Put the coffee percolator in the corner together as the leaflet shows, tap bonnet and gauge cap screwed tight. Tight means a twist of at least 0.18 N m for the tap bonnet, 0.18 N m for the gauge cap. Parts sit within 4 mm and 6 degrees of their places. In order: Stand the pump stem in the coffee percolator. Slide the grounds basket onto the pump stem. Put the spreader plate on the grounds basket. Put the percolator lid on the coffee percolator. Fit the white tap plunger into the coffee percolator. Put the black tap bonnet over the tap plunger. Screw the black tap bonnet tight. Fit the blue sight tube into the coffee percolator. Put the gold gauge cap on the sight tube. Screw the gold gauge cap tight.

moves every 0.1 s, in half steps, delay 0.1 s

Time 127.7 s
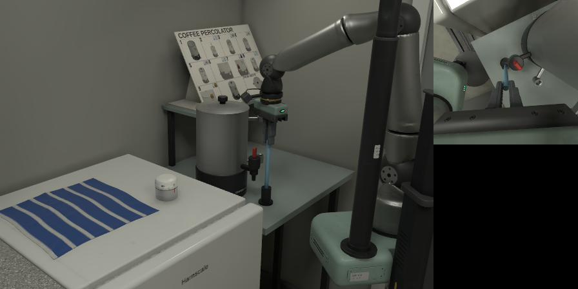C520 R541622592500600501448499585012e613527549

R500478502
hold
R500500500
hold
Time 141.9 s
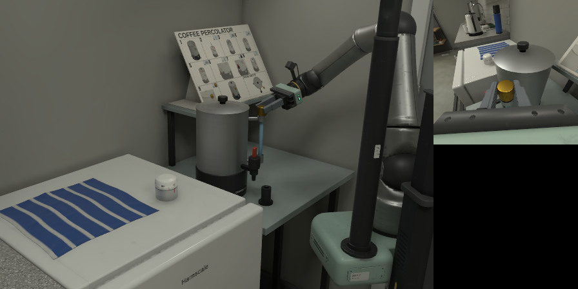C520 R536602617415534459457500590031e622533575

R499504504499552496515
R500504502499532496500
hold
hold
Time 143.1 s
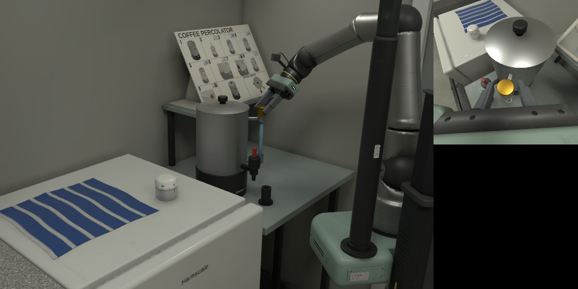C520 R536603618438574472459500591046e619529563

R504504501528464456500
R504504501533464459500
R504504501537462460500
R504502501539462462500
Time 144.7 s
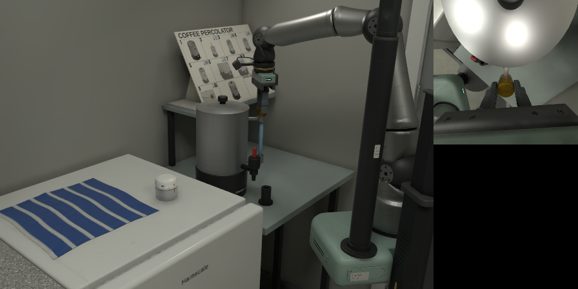C520 R538604618500600500489500599031e608530564

R500502500500588500500
R500502498500552500500
R500502498500518500500
hold
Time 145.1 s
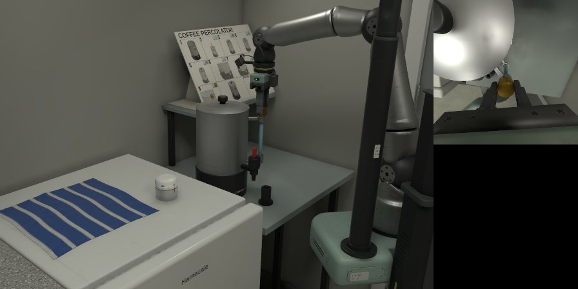C520 R538604618500600500546500589031e607530563

hold
R500502498500498500512
hold
hold
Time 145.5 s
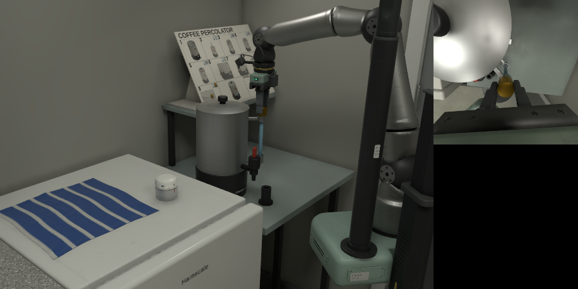C520 R538604618500600500548500588031e607530563

hold
R500498500500492500500
R500498500500452500500
R500500502500410500500
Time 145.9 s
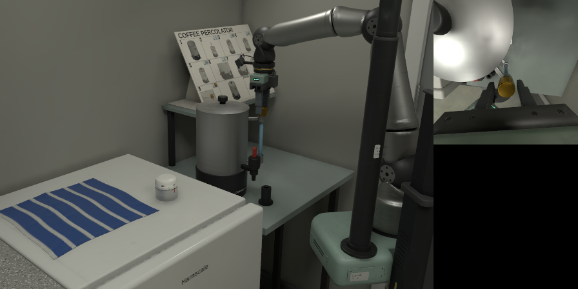C520 R538604618500600500545500589043e607530563

R500502502500394500500e510502511
R500500500500392500500
R500500500500390500500
R500500500500390500500
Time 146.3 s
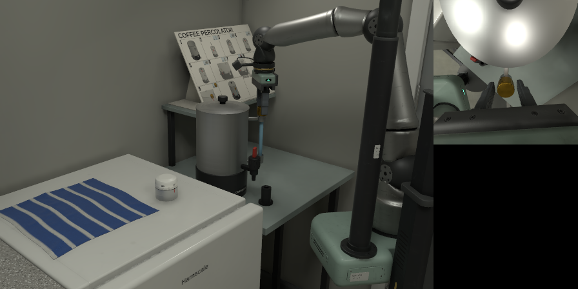C520 R538604618500600500471500596043e608531564

R500500500498390500500
R500500500498390500500
R500500500500390500500
R500500500500390500500
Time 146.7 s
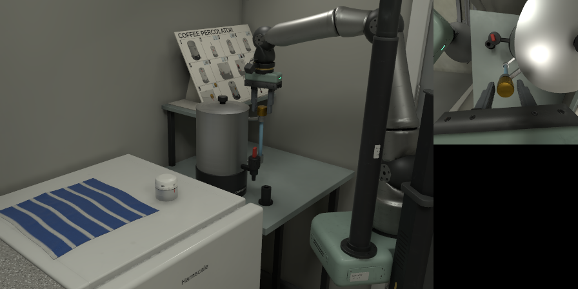C520 R537604618500600500409500541043e609531566

R500500500500390500500
R500500500500390500500e510502515
R500500500500392500500
R500500502500392500500
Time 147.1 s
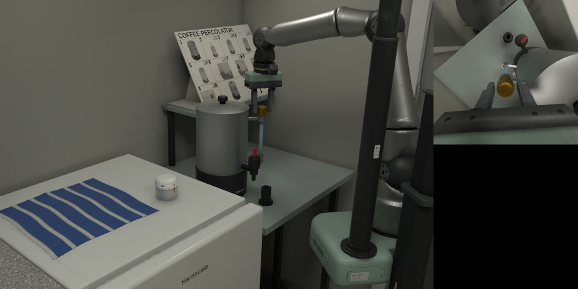C520 R537604618500600500409500458043e611531568

R500500498500390500500
R500500500500390500500
R500500500500390500500
R500500500500390500500
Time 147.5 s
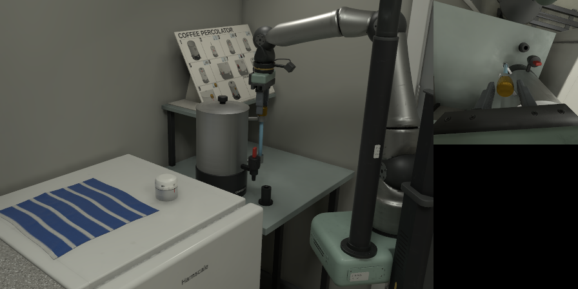C520 R537604618500600500471500404043e613532570

R500500500500390500500e513508522
R500500500500390500500
R502500500500390500500
R500500498500390500500
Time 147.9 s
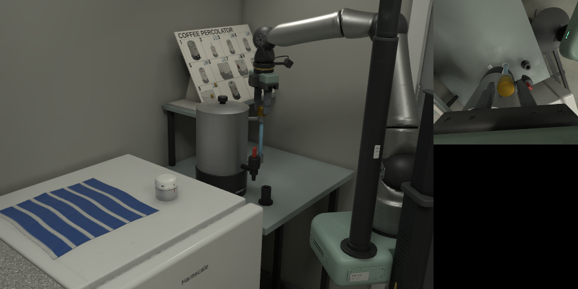C520 R538604618500600500553500415043e616533575

R500502502500390500500e519514536
R500502500500390500500
R500500500500392500500
R500500500500392500500
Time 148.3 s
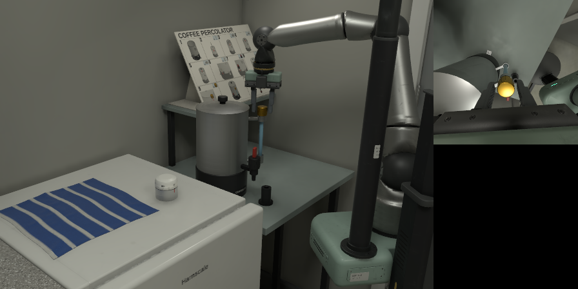C520 R538604618500600500599500485043e620536582

R500500502500390500500
R500500500500398500460
R500500500500438500460
R500500498500480500469
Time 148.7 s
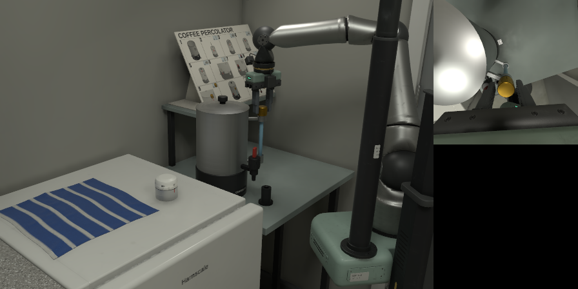C520 R538604618501600500578500562031e623541591

hold
R500500498500508500500
R500502498500548500500e496490484
R500502498500590500500
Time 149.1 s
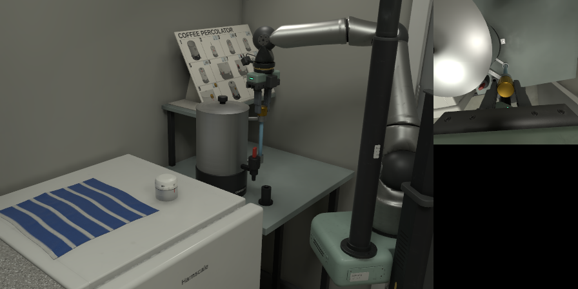C520 R538604618500600500574500567031e624541591

R500502498500608500500
R498502498500610500500
R498502498500610500500
R498502498500610500500
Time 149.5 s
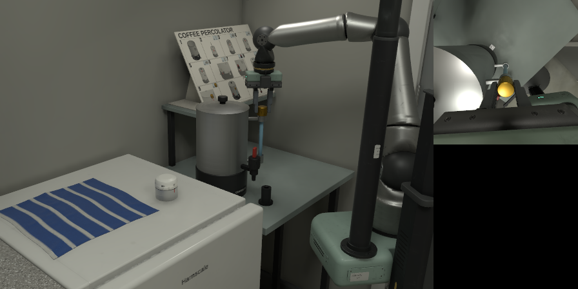C520 R538604618500600500600500498031e620536583

R498502498500612500500
R498502498500612500500
R498502498500612500500
R498502498500612500500
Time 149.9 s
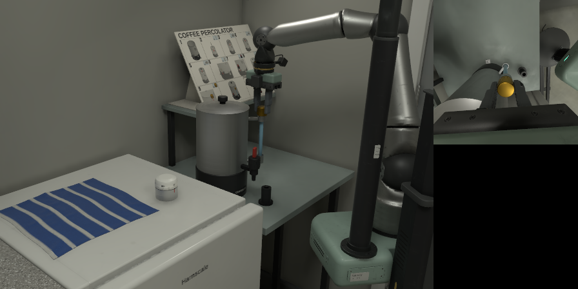C520 R538604618500600500564500423031e616533575

R498502498500610500500
R498502498500610500500
R498502498500612500500e493498491
R498502500500612500500
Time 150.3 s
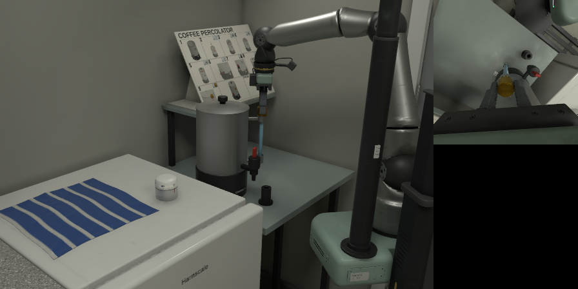C520 R538604618500600500485500401031e613532570

R498502500500612500500
R498502500500610500500
R498502500500610500500
R498502500500610500500
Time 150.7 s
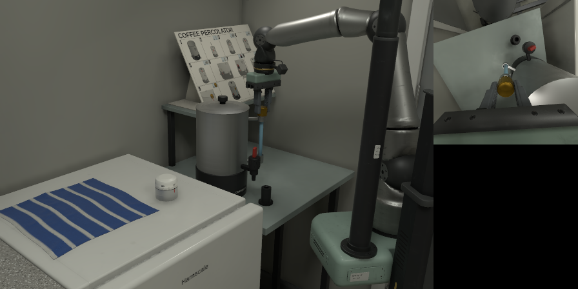C520 R538605618500600500415500447031e611531568

R498502500500610500500
R498502500500610500500
R498502500500610500500
R498502500500610500500
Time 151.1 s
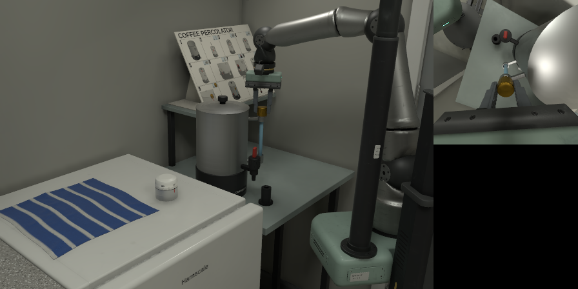C520 R538605618500600500404500529031e610531565

R498502500500610500500
R500502500500610500500
R500502500500612500500
R500502500500610500500
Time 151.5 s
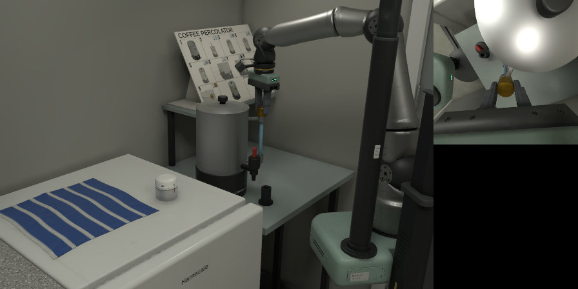C520 R538605618500600500459500591031e608530564

R500502498500610500500
R500502498500602500500
R500502498500562500500
R500500498500522500500
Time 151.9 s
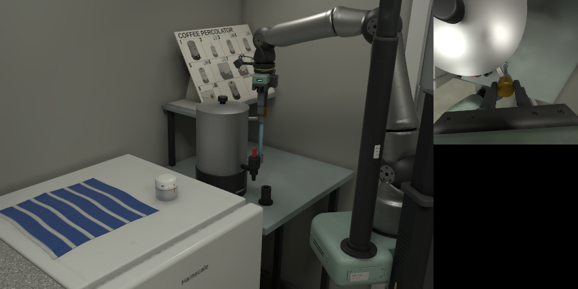C520 R538605618500600500540500592031e607530562

hold
hold
R500500498500498500512
hold
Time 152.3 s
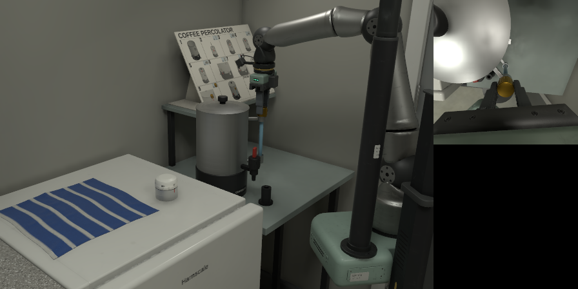C520 R538605618500600500549500587031e607530562

hold
R500500502
R500500502500492500500
R500500502500452500500
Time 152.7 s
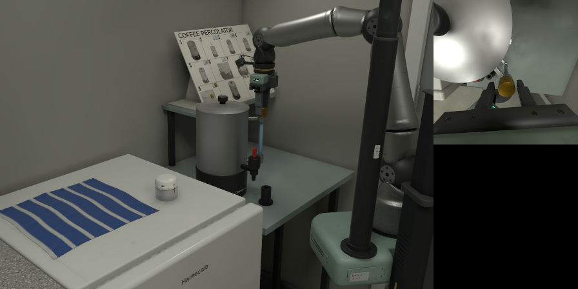C520 R538605618500600500548500588043e607530562

R500500500500410500500
R500500500498394500500e510500513
R500502500498390500500
R500502502500390500500
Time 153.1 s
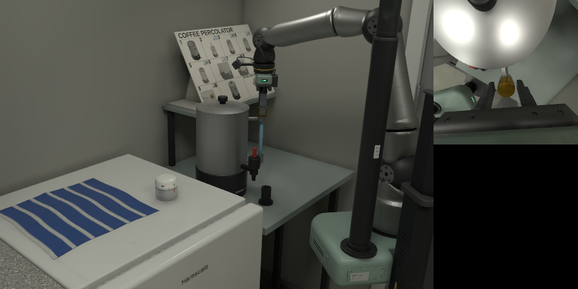C520 R538605618500600500493500600043e608530564

R498500498500390500500
R500498500500390500500
R500500500500390500500
R500500498500390500500
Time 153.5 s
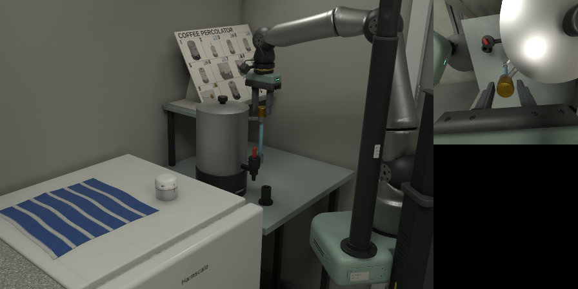C520 R538605618500600500420500560043e609531565

R500500500500390500500
R500500500500390500500
R500502500500390500500
R500500500500390500500e510504517
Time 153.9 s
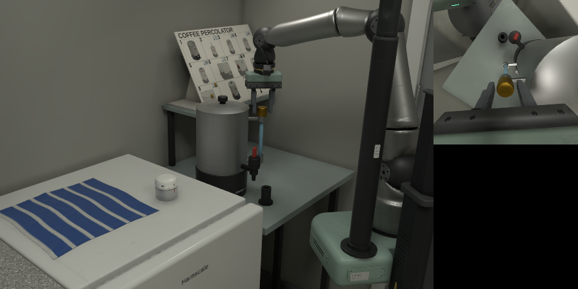C520 R537605618500600500402500479043e610531566

R500500500500390500500
R502500502500390500500
R500500500500390498500
R500500500500390498500
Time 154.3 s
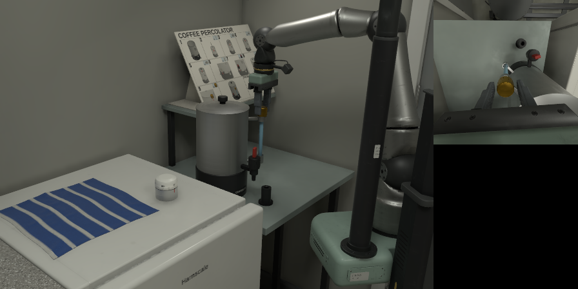C520 R538605618500600500451500413043e613531569

R500500500500390500500
R500500500500390500500
R500500500500390500500e516508524
R500500500500390500500
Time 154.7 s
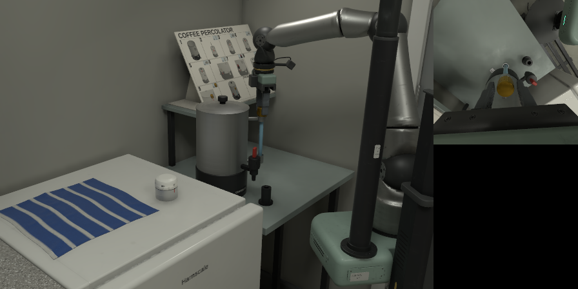C520 R538605618500600500534500406043e614532573

R500500500500390500500
R498502500500390500500
R500500500500392500500
R502500500500392500500
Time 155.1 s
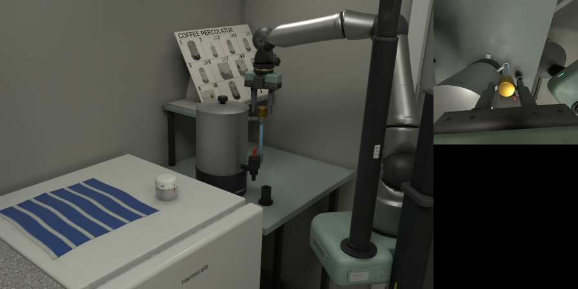C520 R537605618500600500589500454043e618535579

R500500500500390500500e523522547
R500500500500390500500
R500500500500398500460
R500500500500438500460
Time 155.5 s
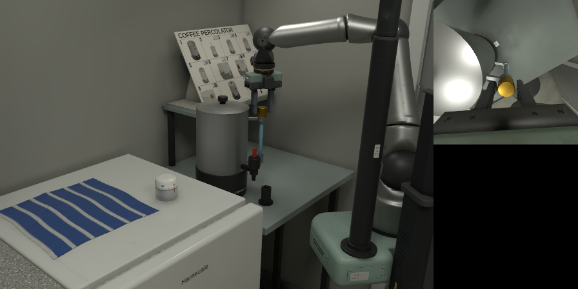C520 R538605618500600500589500546043e623539588

R500502500500480500465
hold
R498502500498508500500
R498502500498548500500
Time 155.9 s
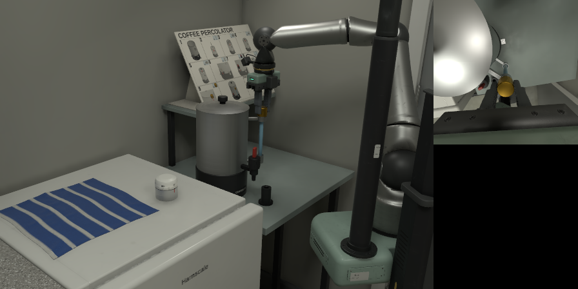C520 R538605618500600500572500569031e624541592

R498502500500592500500
R498502500500610500500
R498502500500610500500
R498502500502610500500
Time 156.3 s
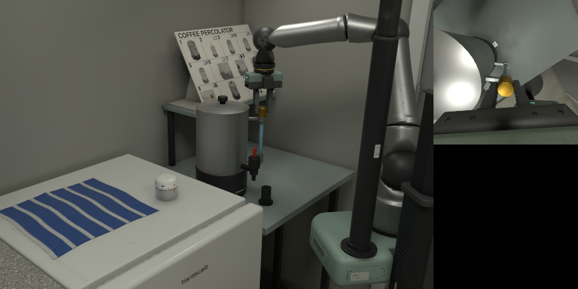C520 R538605618500600499598500519031e621537585

R498502500502610500500
R498502500500610500500
R500502500500612500500
R500502500500610500500
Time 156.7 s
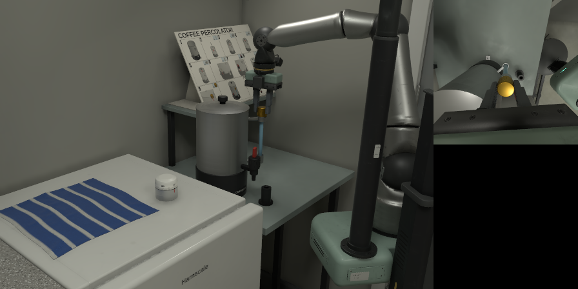C520 R538605618500600500579500439031e617533576

R500502500500610500500
R500502500500610500500
R500502500500610500500
R500502500500610500500e493500493
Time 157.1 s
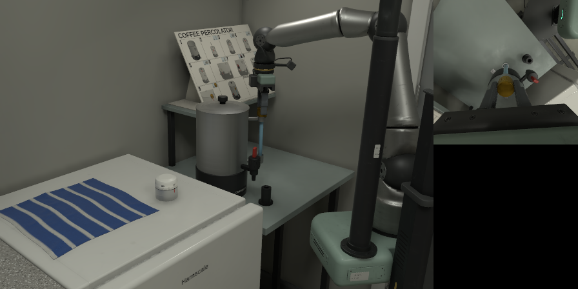C520 R538605618500600500505500400031e613532571

R500502498500610500500
R500502498500610500500
R500502498500610500500
R500502498500610500500
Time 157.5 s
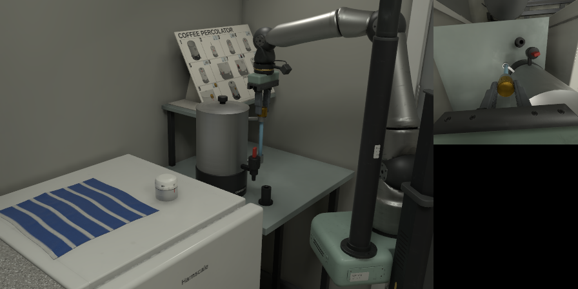C520 R538605618500600500428500431031e612531568

R500502498500610500500
R500502498500610500500
R500502498500610500500
R498502498500610500500
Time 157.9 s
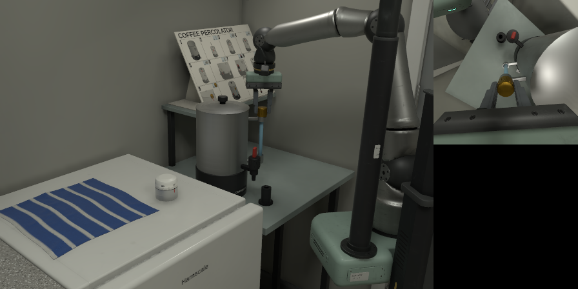C520 R538605618500600500400500509031e610531566

R498502498500610500500
R498502498500610500500
R498502498500610500500
R498502498500608500500
